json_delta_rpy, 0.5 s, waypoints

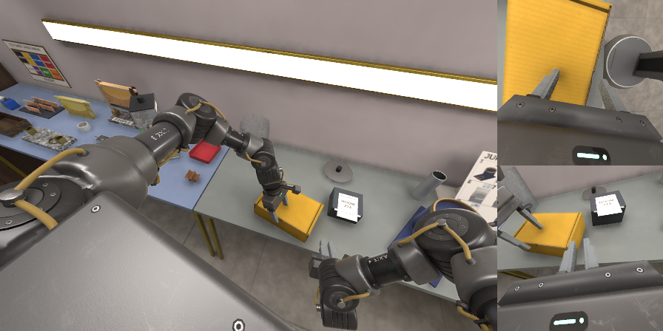R 455 -40 144, 85 30 -43, 33 -94 0, 14. L 514 147 92, 0 -34 -94, -100 1 0, 75. Base. Camera 116 42 822, 55 35 -76, 54 -84 0

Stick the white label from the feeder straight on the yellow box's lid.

{"right": {"position": {"x": 10.1, "y": 0.3, "z": -3.0}, "rotation": {"roll": 4.4, "pitch": 10.7, "yaw": -7.5}, "grip": 0.33}, "left": {"position": {"x": 28.3, "y": 16.7, "z": 33.0}, "rotation": {"roll": -8.7, "pitch": -0.8, "yaw": 6.5}, "grip": 0.35}}
